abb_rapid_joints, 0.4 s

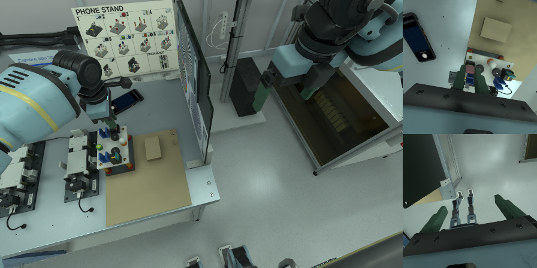R joints 109 39 -64 111 -75 115 -103, 393 -179 348, 0 0 -100, 0 -100 0, 110. L joints 106 30 -99 67 95 -83 -56, 591 234 144, 0 1 -100, -100 5 0, 20. Torso joints 490. Base. Camera 195 80 655, 46 -18 -87, -30 -95 4
T_ROB_R: MoveAbsJ [108.7,38.7,-63.7,111.2,-75.0,115.5,-103.3], vmax, fine, tool0;
T_ROB_R: g_MoveTo 110.0;
T_ROB_L: MoveAbsJ [106.1,29.9,-99.2,67.5,94.5,-83.5,-55.7], vmax, fine, tool0;
T_ROB_L: g_MoveTo 19.9;
Set_torso [489.9];
Set_base [0.0,0.0,0.0];

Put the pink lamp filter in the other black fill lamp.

T_ROB_L: MoveAbsJ [104.4,30.1,-99.2,67.5,93.5,-81.7,-55.2], vmax, fine, tool0;
T_ROB_L: g_MoveTo 14.1;
Set_base [0.0,0.1,0.0];
